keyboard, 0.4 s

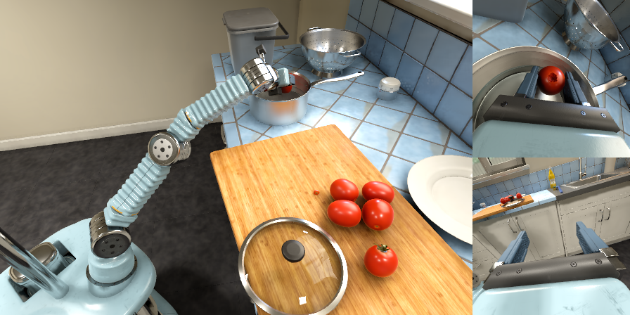R -524 487 -72, 100 7 -1, -2 4 -100, 94. L 130 456 843, 44 50 75, 90 -32 -31, 50. Camera 1430, -4 68 73, 100 6 0

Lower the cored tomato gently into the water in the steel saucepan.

L> a2 f21 w1 k4 e1 j1 x2
